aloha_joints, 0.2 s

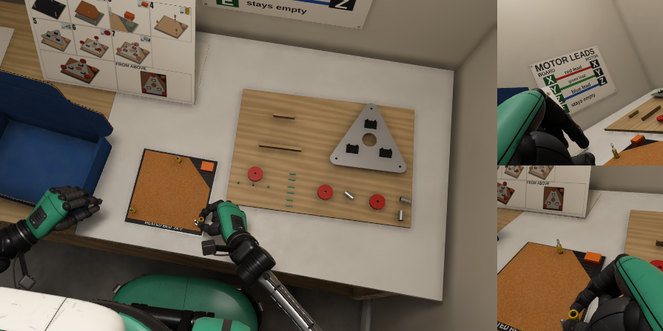R joints -19 59 -24 132 23 -30 71, 324 -105 65, 1 64 -77, 100 -2 0, 1, tips 16 35 125, 17 56 126, 7 45 64, -10 42 57, -21 41 52. L joints -7 84 -48 131 -113 -33 172, 314 130 133, 43 -63 -65, -60 34 -73, 0, tips 15 -36 125, 16 -57 125, 6 -44 74, -10 -40 66, -22 -39 60. Torso joints 364. Base. Camera 124 -239 1146, 30 4 -95, 12 -99 0
[-0.130, 1.470, -0.838, 2.282, -1.965, -0.574, 2.999, 0.00, 0.015, -0.036, 0.125, 0.016, -0.057, 0.125, 0.006, -0.044, 0.074, -0.010, -0.040, 0.066, -0.022, -0.039, 0.060, -0.326, 1.023, -0.418, 2.309, 0.409, -0.530, 1.235, 0.01, 0.016, 0.035, 0.125, 0.017, 0.056, 0.126, 0.007, 0.045, 0.064, -0.010, 0.042, 0.057, -0.021, 0.041, 0.052, 0.364, 0.000, 0.000, 0.000]

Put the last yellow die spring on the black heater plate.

[-0.130, 1.470, -0.838, 2.282, -1.965, -0.574, 2.998, 0.00, 0.015, -0.036, 0.124, 0.016, -0.057, 0.125, 0.006, -0.044, 0.074, -0.010, -0.040, 0.066, -0.022, -0.039, 0.060, -0.317, 0.998, -0.431, 2.311, 0.394, -0.549, 1.230, 0.00, 0.018, 0.044, 0.123, 0.018, 0.046, 0.123, 0.007, 0.045, 0.064, -0.011, 0.042, 0.057, -0.021, 0.041, 0.052, 0.364, 0.000, 0.000, 0.000]
